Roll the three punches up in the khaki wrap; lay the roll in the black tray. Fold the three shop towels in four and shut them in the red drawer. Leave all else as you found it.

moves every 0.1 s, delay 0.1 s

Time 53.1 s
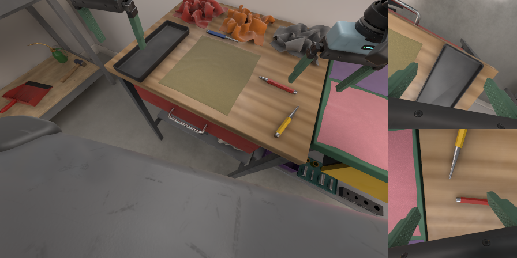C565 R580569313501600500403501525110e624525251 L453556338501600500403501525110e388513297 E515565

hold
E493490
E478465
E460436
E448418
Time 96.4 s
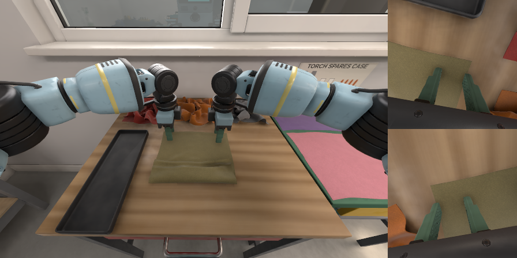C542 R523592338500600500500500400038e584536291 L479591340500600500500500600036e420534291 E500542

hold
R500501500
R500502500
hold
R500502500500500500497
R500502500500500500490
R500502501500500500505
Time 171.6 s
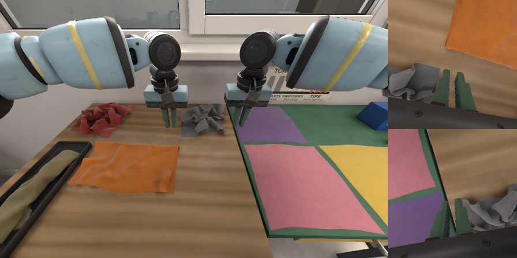C542 R536574335500600500400500502010e595520284 L486573334500600500400500501010e422518288 E500542

R497513515 L515514513e522507506
R497515515500500500490 L515515513500500500490e520510505
R498515514 L513515512
R497513513e491505504 L511514511
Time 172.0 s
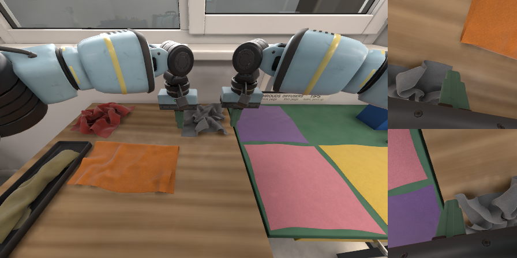C542 R535579340500600500400500501000e590523287 L491579338500600499400500501000e431522290 E500542

R498511510e492504504 L509512509
R498508507e495504503 L508509506
R499505504e498503501 L504505503
Re499500500 L501501501
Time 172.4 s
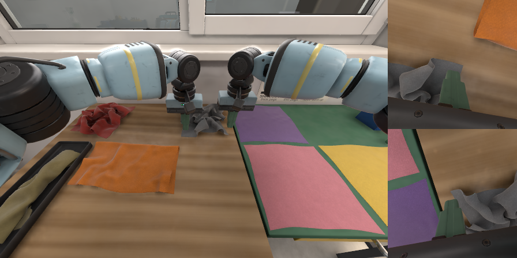C542 R534583344500600500400500501000e588525288 L495583341500600499400500501000e436526291 E500542

hold
hold
R499504499 L499504500
R498509498 L498507500
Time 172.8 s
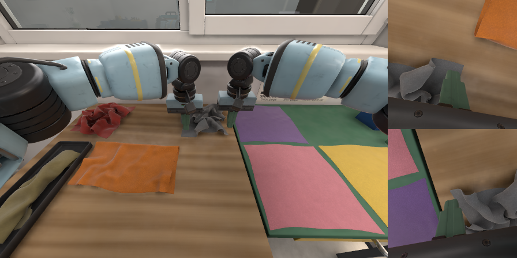C542 R534584344500600500400500501000e588525288 L494584341500600500400500501000e435526291 E500542

R497512498 L497510500
R497512498 L496511500
R497512498 L497511499
R498511499 L498509499
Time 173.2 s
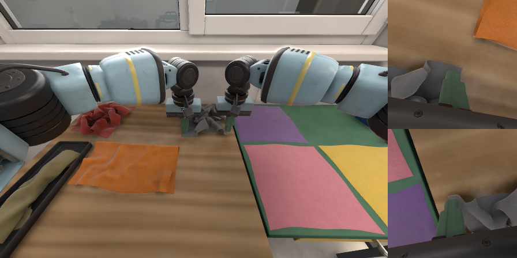C542 R532590343500600500400500501000e588528289 L493589341500600500400500501000e434528292 E500542

R499509499 L499507500
R499507500 L500506500
R500506500 L500505500
R500504500 L500504500
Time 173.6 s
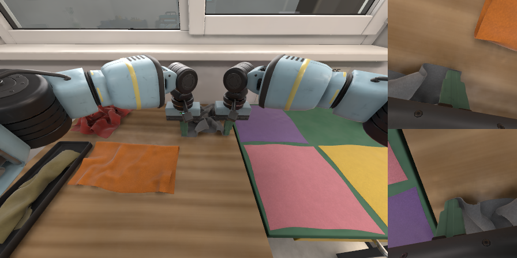C542 R532592342500600500400500501000e587530289 L493591341500600500400500501000e433530292 E500542

R500502500
L500502500
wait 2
L496502500
R501501499 L491502500
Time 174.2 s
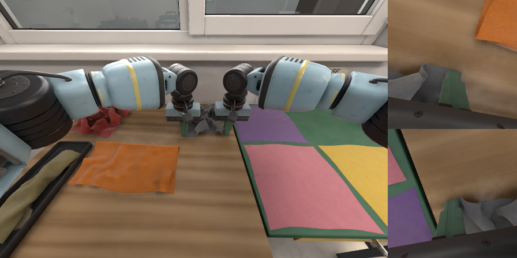C542 R532593343500600500400500501000e587530289 L492591341500600500400500501000e433530292 E500542

R501501498 L487502499
L486502499
R501501498 L484502499
L483502500
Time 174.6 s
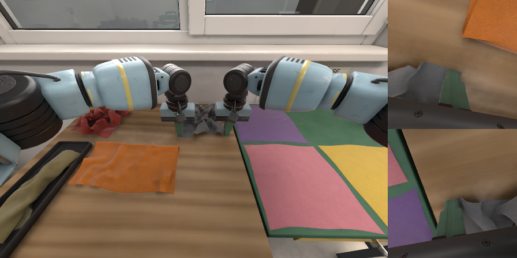C542 R532593342500600500400500501000e588530289 L487591341501600500400501501000e427530291 E500542

R502501498 L482502499e485496497
R502502497 L481502499
L480502499
R501501498 L480502499
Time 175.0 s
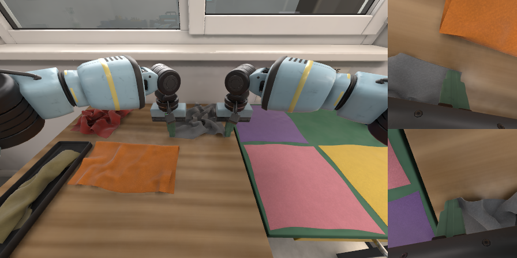C542 R533592341500600500400500501000e589530289 L479591341501600500400501501000e420528290 E500542

R501501497 L481502499
R501502497 L481502499
R501502498 L482502499
R501501498 L483502499
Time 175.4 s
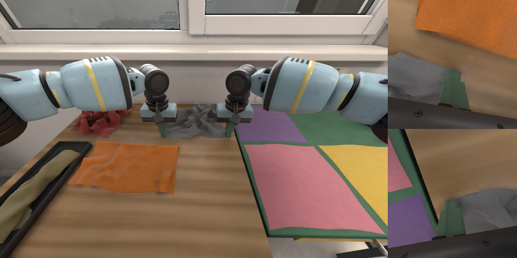C542 R533592340500600500400500501000e591529288 L471591340501600500400501501000e414528288 E500542

R501501498 L485502500
L487502500
R501502499 L489502499
L491502499
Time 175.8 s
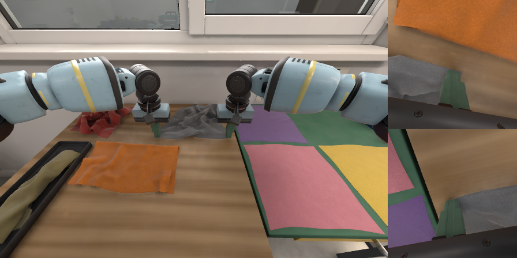C542 R534592339500600500400500501000e591529288 L466591340501600500400501501000e410529287 E500542

R501501499
Re501498499
hold
hold
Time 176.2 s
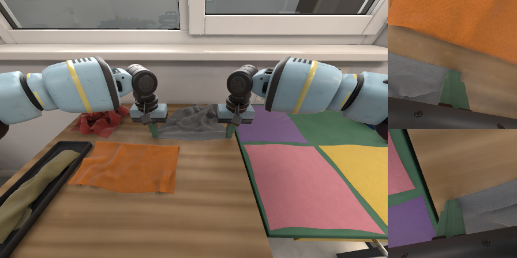C542 R534592339500600500400500501000e591529288 L465591340501600500400501501000e409529287 E500542

R500497500500500500510 L500498501500500501510
R499494500500500500516 L500494501500500501516e503493500
R495494501500499500500 L503494500
R491496500500499500516 L506496499500501500516
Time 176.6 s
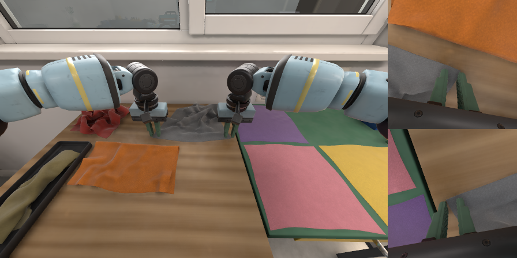C542 R533591339500600500400500501016e591528288 L465589340500600500400500501016e410527287 E500542

R488498500500498500500 L508499499500502499500
R487499500500498500510 L509499499500502500510
R488500500500498500500 L508500499500502500500
R491500500 L506500499
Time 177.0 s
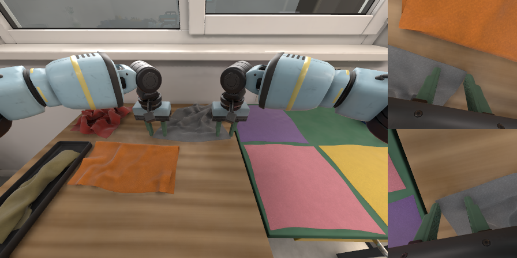C542 R528590339500600500400500498040e587528289 L469589339500600500400500504040e412527287 E500542

R495501500 L503501499
R499502500e499498500 L501503500
R500504500e499498500 L500505500
R500505500 L500506500
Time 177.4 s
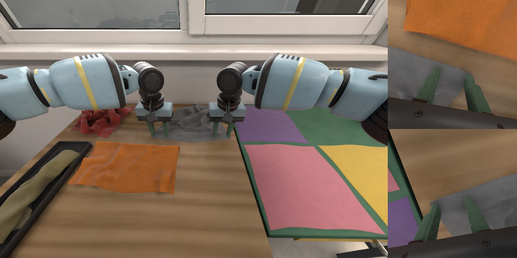C542 R527591339500600500400500498040e586528289 L470590339500600500400500504040e412527288 E500542

R500506500 L500505500
R500505500 L500504500
hold
hold
R499502500500500500492 L501502500500500500492
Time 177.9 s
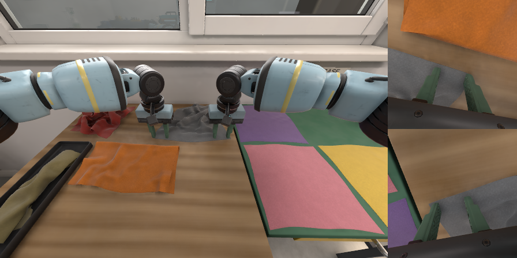C542 R527593339500600500400500498040e586529290 L470591339500600500400500504040e412528288 E500542

R498502500500500500490 L502502500500500500490
R498502500 L502503500
R498502500499500500491 L502502500500500501492
R497502500 L502502500
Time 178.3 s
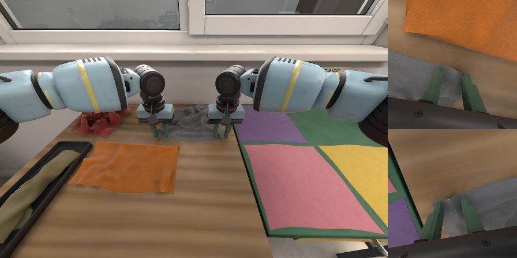C542 R526593339500600500400500498024e585529290 L471591339501600500400501504024e413528288 E500542

R497502500500500500497 L502503501499500500496
R497502500
R498502501500500500494 L502502500500500500494
R497502501 L503502500
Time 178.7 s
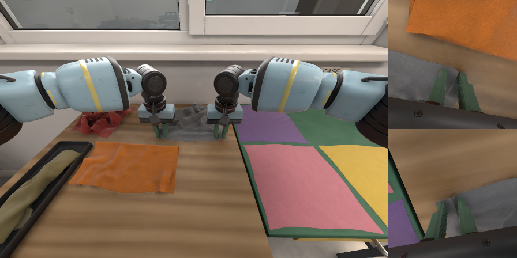C542 R525593339500600500400500498014e584529290 L471591339501600500400501504013e414528288 E500542

R498502500500500500496 L503502500500500501496
R498502500 L503502500
R498502500500500500497 L502502500500500500497
R497502500 L502502500
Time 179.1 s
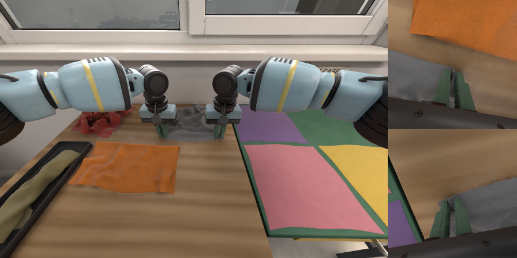C542 R524592339500600500400500498006e583529290 L473591339500600500400500504003e415528289 E500542

L503502500
R498502500
R497502500 L503502501
hold
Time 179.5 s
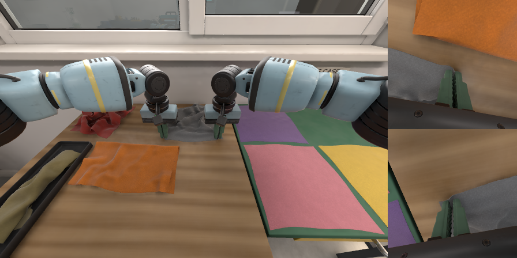C542 R523593339500600500400500498004e582529291 L473591339500600500400500504003e415528289 E500542

hold
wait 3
R500496501499501500500 L500496500
R500489501498501500500 L500489500499499500500
R500482500498501500500 L500482501498498500500
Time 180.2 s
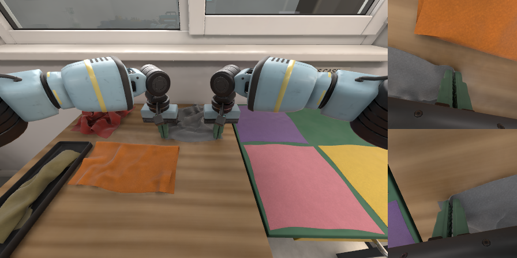C542 R523590339500600499400500499004e582528290 L474589339500600499400500504003e416528289 E500542

R500478500498502500500 L501479501498498500500
R500476500e498494500 L500477501498498500500e505487499
R500476500499501500500e497487498 L500477500e504491499
R500476500e496483497 L500476500e503488498
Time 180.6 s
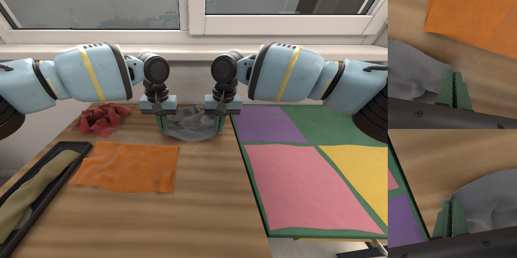C542 R523580339500600497400500501004e581524290 L474579339500600497400500501003e417523288 E500542

R500474500 L500475500e503486497
R501473499 L500472500e504487498
R501473500 L501473500e504488497
R500471500 L501471500e505485496
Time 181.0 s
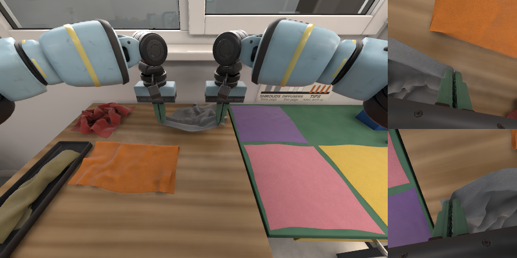C542 R523570339500600497400500501004e580518288 L474569339500600497400500501003e419518287 E500542

R501471499 L500470499
R501470499 L501470499
R502470499 L501470500
R502470499 L501470499
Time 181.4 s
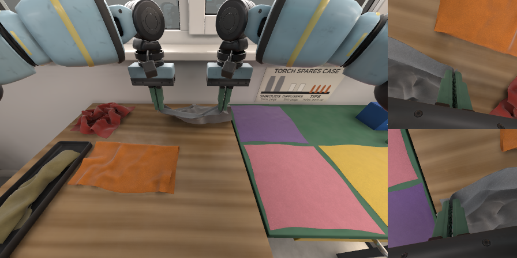C542 R523557339500600497400500501004e578512287 L474556339500600497400500501003e421512286 E500542

R502471499 L501471499
R501471499e493485494 L501472499
R501473499 L501472499
R502473498 L501473498
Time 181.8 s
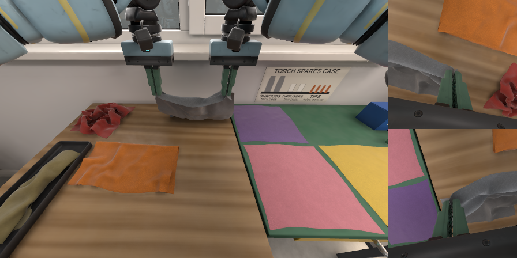C542 R524544338500600497400500501004e575507285 L475543339500600497400500501003e425507284 E500542

R502473497 L501473497
R501472496 L501472496e510485493
R502471494501500500500 L501471495
R502471493 L501471493501500500500
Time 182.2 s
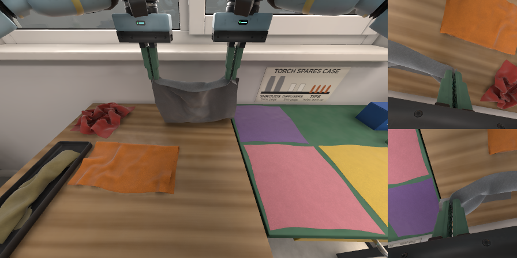C542 R525532337500600497400500501004e572502283 L475531337500600497400500501003e430501282 E500542

R502472492501500500500 L502472492501500500500
R502473492501500500500 L501473493501500500500
R503474492501500500500e496486491 L501475493501500500500
R502478493501500500500 L502477493501500500500
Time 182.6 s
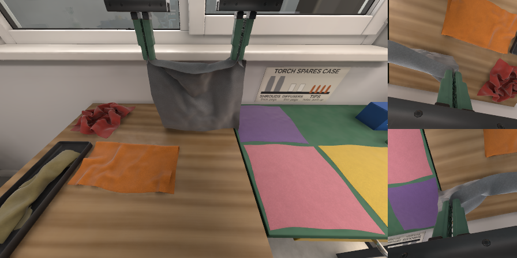C542 R526519333500600498400500501004e570496279 L476518334500600498400500501003e433496279 E500542

R501480494501500500500 L501479493501500500500
R501484495501500500500 L501483495e507488491
R501487496e497490493 L501488497501499500500e506489492
R501493498e498492494 L500493498e503494495
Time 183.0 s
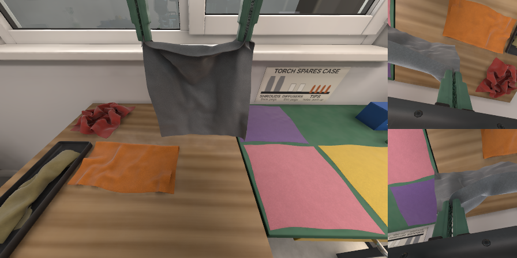C542 R526512331500600500400500501004e568492277 L476511332500600500400500501003e436492276 E500542

R500498499
hold
hold
hold
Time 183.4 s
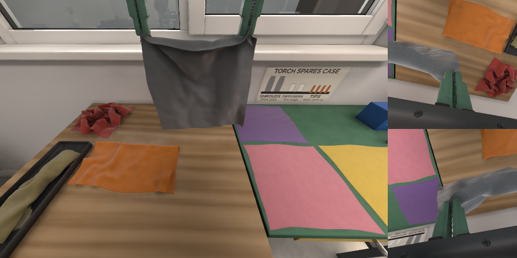C542 R527511330500600500400500501004e568491276 L476510331500600500400500501003e436491275 E500542

B495501500
B484502500
L500499498 B471504500
R500497496501500500500 B458506500
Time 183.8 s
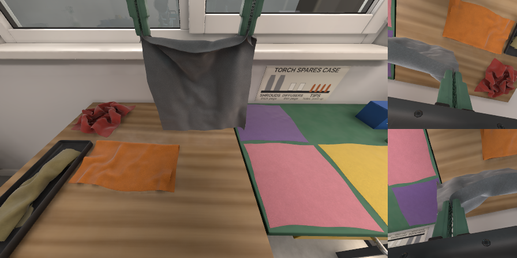C542 R527511330500600499400500501004e568491273 L476510331500600500400500501003e436491272 E500542

B448507500
B442508500
B440508500
B442508500
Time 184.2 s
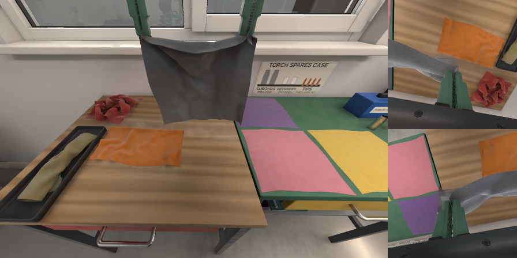C542 R527511331500600500400500501004e568491273 L476510331500600500400500501003e436491272 E500542

B447508500
B455507500
B466505501
B479502501
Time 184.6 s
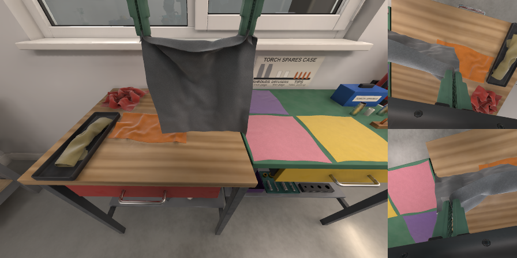C542 R527510331500600500400500501004e568491275 L476510331500600500400500501003e436491275 E500542

hold
hold
hold
hold
